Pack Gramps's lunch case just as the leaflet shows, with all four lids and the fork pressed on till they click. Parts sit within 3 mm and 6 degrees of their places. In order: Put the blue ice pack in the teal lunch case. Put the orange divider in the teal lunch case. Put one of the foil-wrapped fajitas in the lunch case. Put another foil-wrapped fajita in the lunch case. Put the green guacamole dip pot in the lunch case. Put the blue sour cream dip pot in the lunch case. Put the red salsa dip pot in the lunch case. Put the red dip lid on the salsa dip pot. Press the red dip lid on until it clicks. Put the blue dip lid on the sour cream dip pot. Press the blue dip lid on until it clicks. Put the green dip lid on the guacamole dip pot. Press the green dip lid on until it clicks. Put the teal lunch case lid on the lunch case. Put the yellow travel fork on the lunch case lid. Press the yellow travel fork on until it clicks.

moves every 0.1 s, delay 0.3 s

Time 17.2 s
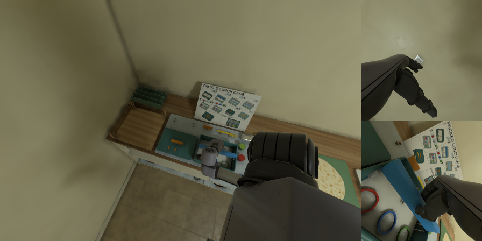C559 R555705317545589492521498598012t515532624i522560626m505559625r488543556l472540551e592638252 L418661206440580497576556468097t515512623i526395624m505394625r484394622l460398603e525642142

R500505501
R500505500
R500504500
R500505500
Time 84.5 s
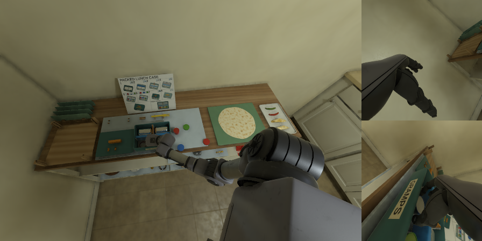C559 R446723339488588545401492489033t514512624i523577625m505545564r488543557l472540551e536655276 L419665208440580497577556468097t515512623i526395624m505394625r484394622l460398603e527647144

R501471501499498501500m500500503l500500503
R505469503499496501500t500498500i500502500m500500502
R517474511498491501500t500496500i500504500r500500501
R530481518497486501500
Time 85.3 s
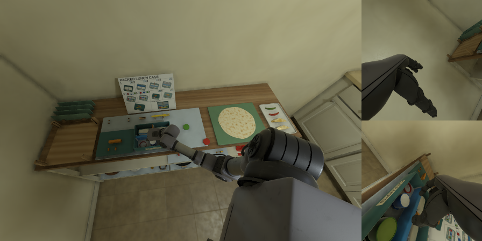C559 R453707343481589541403490477037t514511624i524582625m505544574r489540566l473538559e549655283 L419665208440580497577556468097t515512623i526395624m505394625r484394622l460398603e527647144

R542500527495482501500
R542501527495482501500
R540506526495483500500
R535511524496484500500
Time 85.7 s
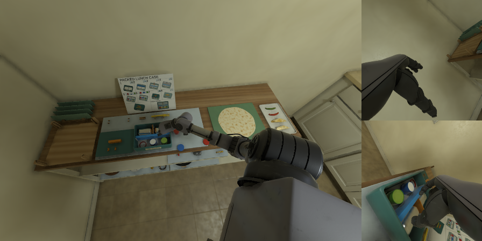C559 R469707352469590530413486453038t514510624i524583625m505544574r489540566l473538559e567647306 L419665208441580498577556468097t515512623i526395624m505394625r484394622l460398603e527646144

R523517517497488501500
R511520508498494501500
R502514501499498500500
hold
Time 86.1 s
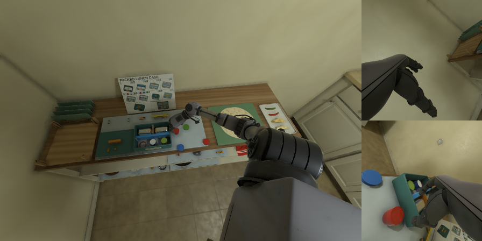C559 R485709362463592516427482434038t514510624i524583625m505544574r489540566l473538559e572635322 L419665208440580497577556468097t515512623i526395624m505394625r484394622l460398603e527646144

hold
hold
hold
hold
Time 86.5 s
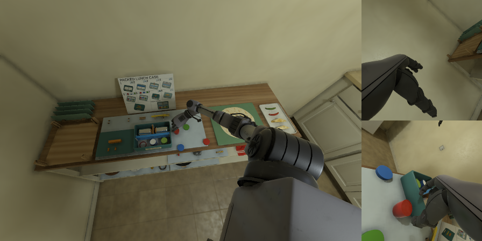C559 R488714364461591512431480430038t514510624i524583625m505544574r489540566l473538559e567636323 L419665208440580497577556468097t515512623i526395624m505394625r484394622l460398603e527647144

R500506499
R499513499
R499519499500500499500
R500521500
R500519500
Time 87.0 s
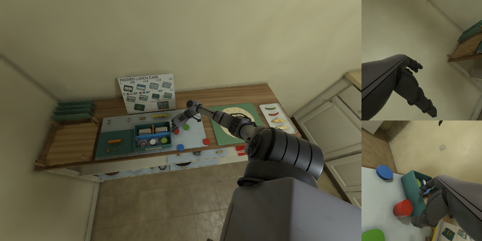C559 R488715364462592512431480430038t514510624i524583625m505544574r489540566l473538559e566636323 L419665208440580497577556468097t515512623i526395624m505394625r484394622l460398603e527647144

R500515500t501502500i500498500
R500509500t501505500i500495500
R500504500500500500500
Rt500504500i500495500
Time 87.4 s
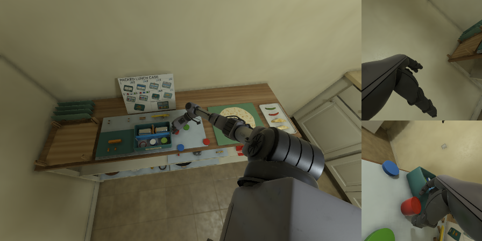C559 R488723364462592512431481430038t514510624i524583625m505544574r489540566l473538559e559639322 L419665208440580497577556468097t515512623i526395624m505394625r484394622l460398603e527647144

Rt500503500i500495500
Ri500495500
Rt500503500i500496500
Rt500504500i500496500
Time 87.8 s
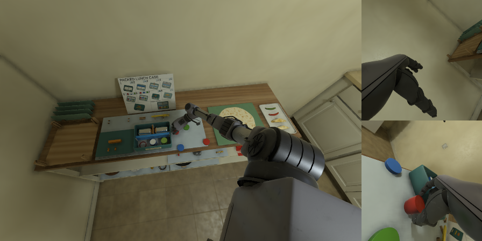C559 R488726364462592512431481430031t515514624i523578625m505544574r489540566l473538559e556639322 L419665208440580497577556468097t515512623i526395624m505394625r484394622l460398603e527647144

Rt499500500i500500501
Rt500505499i499495499r500500499
Rt501510499i499489498m500500497r500500497l500500498
Rt502514498i499486496
Rm500500497r500500497l500500497
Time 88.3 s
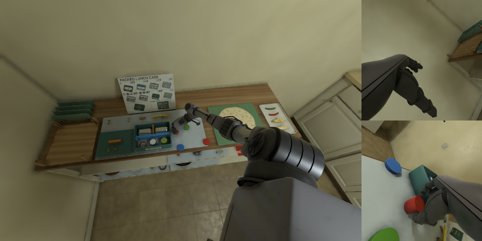C559 R488726364462592512431481430027t515516624i523574626m505544574r489540566l473538559e556639322 L419665208440580497577556468097t515512623i526395624m505394625r484394622l460398603e527647144

R500498501t502516498i499486497m500500497r500500497
R500489501m500500497l500500498
R500479500m500500497r500500497l500500498
R501472500i499485496m500500497r500501497l500500498
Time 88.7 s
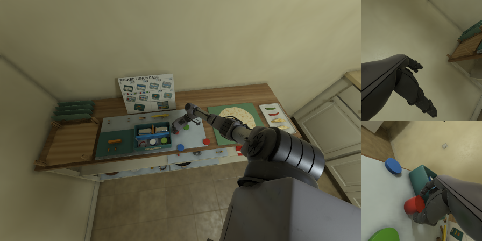C559 R488726364462592512431481430025t515517624i523571625m505544571r489540562l473538557e556639322 L419665208440580497577556468097t515512623i526395624m505394625r484394622l460398603e527647144

R499468499
R495463498500502500500m500500497r500501498l500501498
R488460495500505500500
R475467489499506501500
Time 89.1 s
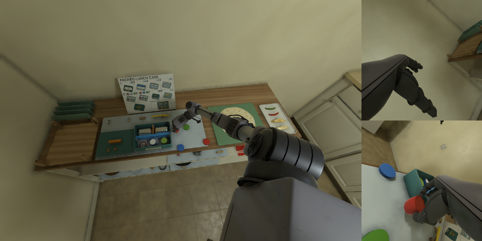C559 R488716364462592512431481430024t514518625i523572626m505544567r489540559l473538554e564638322 L419665208440580497577556468097t515512623i526395624m505394625r484394622l460398603e527647144

R462477483499506501500m500501498r500501499l500501498
R455489480500507501500
R454496479500507501500
R452499478500507501500
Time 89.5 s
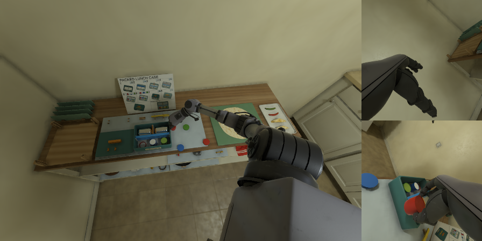C559 R480702361463592514426481435024t514518625i523571625m505544564r488541557l473539552e573634323 L419665208440580497577556468097t515512623i526395624m505394625r484394622l460398603e527646144

R452499478500507500500r500501499l500501500
R453500478501506500500
R453500479501506500500
R453500479500507500500
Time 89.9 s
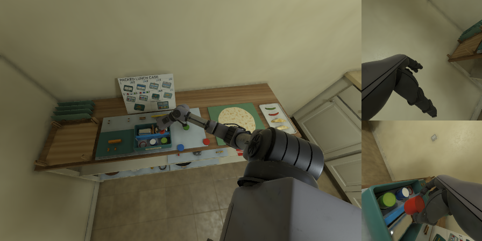C559 R461700352464592518420480443025t514518625i523571625m505545563r488542556l472540551e561644314 L419665208440580497577556468097t515512623i526395624m505394625r484394622l460398603e527647145

R453501479500507500500
R455506479501507500500
R459512482501506500500
R473521488501504500500
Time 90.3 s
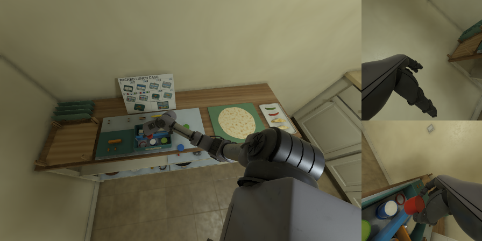C559 R441700343466592521415480451025t514518625i523571625m505545563r488543556l472540551e542651301 L419665208440580497577556468097t515512623i526395624m505394625r484394622l460398603e527647145

R489527495
R500529499500501500500
R501524500
R501514501
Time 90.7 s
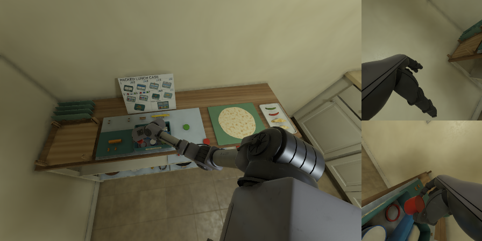C559 R426707337468592524412481457025t514518625i523571625m505545563r488543556l472540551e526650291 L419665208440580497576556468097t515512623i526395624m505394625r484394622l460398603e527647145

Rt504516497i499486497
hold
R500500500
hold
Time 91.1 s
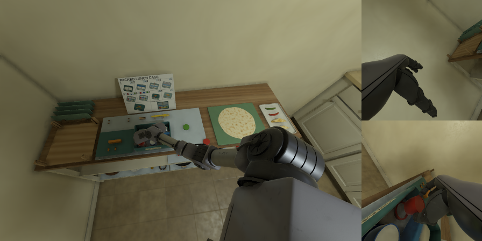C559 R426715337468592524412480457025t514518625i523571625m505545563r488543556l472540551e523650292 L419665208440580497577556468097t515512623i526395624m505394625r484394622l460398603e527647144

R500502500
R500504500
R501505500501501500500
R501505500
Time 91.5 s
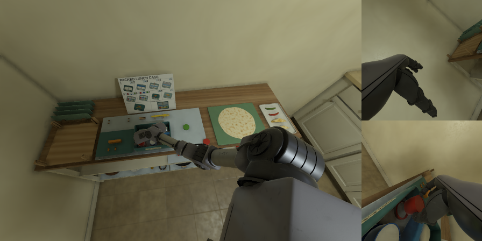C559 R426715337468592524412480457025t516518625i523572626m505545563r488543556l472540551e523650292 L419665208440580497577556468097t515512623i526395624m505394625r484394622l460398603e527647144

R501506499t502515497
R500505500
R499505500
R500505500
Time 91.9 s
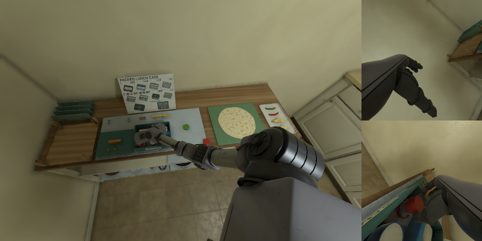C559 R427717337468592525411481458025t516518625i523572626m505545563r488543556l472540551e523650292 L419665208440580497577556468097t515512623i526395624m505394625r484394622l460398603e527647144

R500505500
R500505500
R500505500
R500506500
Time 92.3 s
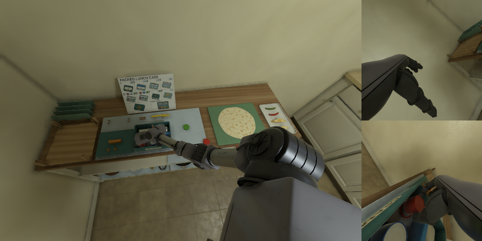C559 R427720337468592525411481458025t516518624i523572626m505545563r488543556l472540551e522649292 L419665208440580497577556468097t515512623i526395624m505394625r484394622l460398603e527647144

R500506500
R500505500
R500502500
hold
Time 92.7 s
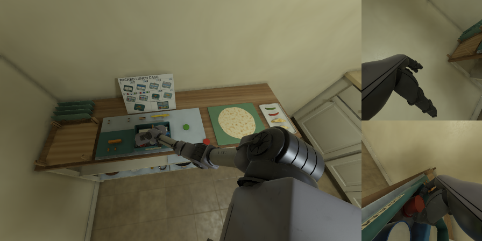C559 R427722337468592525411481458025t515518624i523572626m505545563r488543556l472540551e521649293 L419665208440580497577556468097t515512623i526395624m505394625r484394622l460398603e527647144

hold
Rt501507499i499492498
Rt500499500i500499500
R500500500i500501500
hold
Rt501499500i500501500
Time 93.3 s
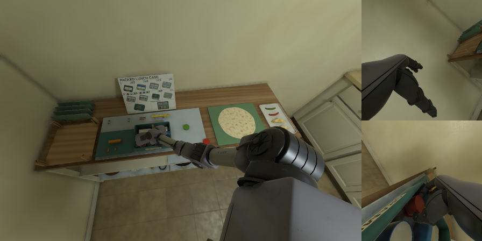C559 R427723337468592525411481458025t515518624i523572626m505545563r488543556l472540551e520648293 L419665208440580497577556468097t515512623i526395624m505394625r484394622l460398603e527647144

hold
R500500500t500495500i500505500m500500501
Rt500496500m500499505r500498505l500499504
Rt500498500m500500506r500497506l501497505
Rm500500506r500498508l501498506
R500498500t500501500m500500506r500499506l500499504
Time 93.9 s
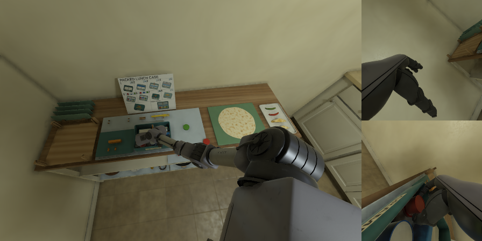C559 R427723337468592525411481458032t515514624i523577626m505545563r488543556l472540551e520648293 L419665208440580497577556468097t515512623i526395624m505394625r484394622l460398603e527647144

R500489500m500499505l500500503
R501478500l500500502
R505471500500502500500m500500502r500500501
R512472500500505499500t500499500i500502500
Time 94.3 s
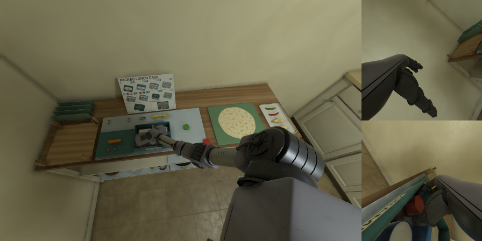C559 R427722337468592525411481458033t515513624i523579626m505544572r489540565l473538558e521648293 L419665208440580497577556468097t515512623i526395624m505394625r484394622l460398603e527647144

R527481501499510499500t500496500i500505500
R543492502499515499500
R552499503500517498500
R553500503500517498500
